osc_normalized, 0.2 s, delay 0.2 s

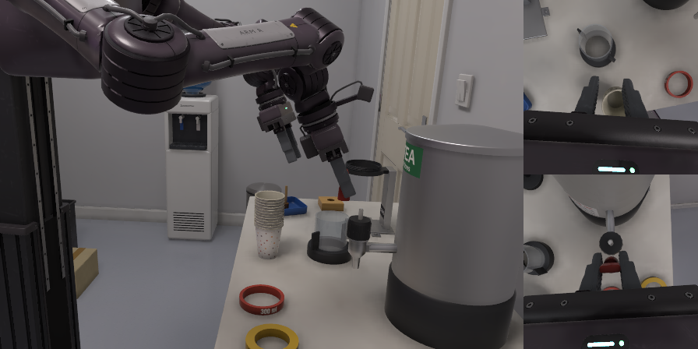R 572 -63 250, 42 5 -91, 11 -99 0, 21. L 458 169 249, 41 -7 -91, -16 -99 0, 30. Base. Camera 529 -835 475, -14 96 -26, 99 15 3

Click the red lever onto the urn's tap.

[0.064, 0.007, -0.046, 0.000, 0.000, 0.000, 1.00, 0.000, 0.000, 0.000, 0.000, 0.000, 0.000, 0.45, 0.000, 0.000, 0.000]
